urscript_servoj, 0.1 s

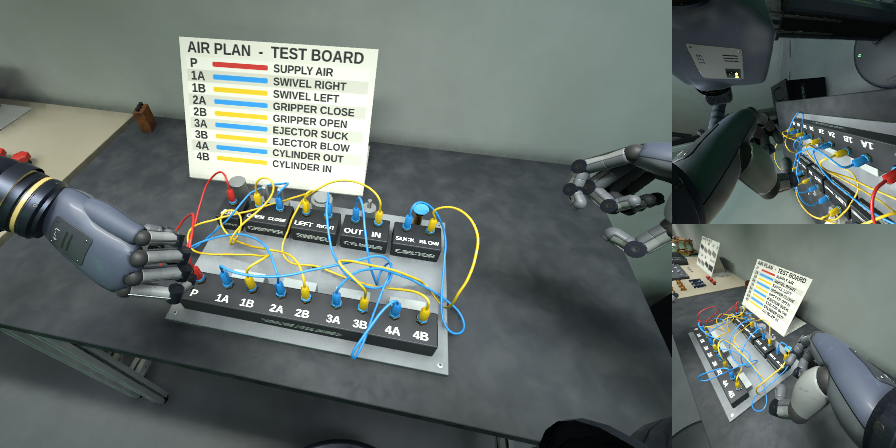R joints 88 125 -70 136 131 -58 8, 295 -325 253, -1 54 -84, 98 16 9, 17, tips 17 25 106, 17 70 107, 6 44 75, -10 40 66, -22 39 60. L joints 116 65 -115 123 -30 56 43, 380 113 195, 36 -64 -68, 90 44 7, 11, tips 17 -28 106, 17 -66 108, 6 -43 74, -10 -40 66, -21 -39 60. Torso joints 680. Base. Head -12 50. Camera 126 -15 525, 63 -13 -76, -20 -98 0
servoj([1.5414, 2.1751, -1.2187, 2.3702, 2.2877, -1.0042, 0.1475]) # right
rq_move(209) # right
set_thumb([0.017, 0.025, 0.106]) # right
set_index([0.017, 0.070, 0.107]) # right
set_middle([0.006, 0.044, 0.075]) # right
set_ring([-0.010, 0.040, 0.066]) # right
set_little([-0.022, 0.039, 0.060]) # right
servoj([2.0278, 1.1292, -2.0113, 2.1449, -0.5297, 0.9763, 0.7592]) # left
rq_move(225) # left
set_thumb([0.017, -0.028, 0.106]) # left
set_index([0.017, -0.066, 0.108]) # left
set_middle([0.006, -0.043, 0.074]) # left
set_ring([-0.010, -0.040, 0.066]) # left
set_little([-0.021, -0.039, 0.060]) # left
set_torso([0.680])
set_base([0.000, 0.000, 0.0000])
set_head([-0.2020, 0.8687])

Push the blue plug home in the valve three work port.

servoj([1.5402, 2.1730, -1.2153, 2.3693, 2.2868, -1.0055, 0.1504]) # right
rq_move(208) # right
set_little([-0.021, 0.039, 0.060]) # right
servoj([2.0621, 1.1919, -2.0412, 1.9773, -0.4769, 1.2099, 0.6488]) # left
set_thumb([0.017, -0.028, 0.107]) # left
set_middle([0.006, -0.044, 0.074]) # left
set_base([0.000, 0.000, -0.0003])
set_head([-0.2004, 0.8686])
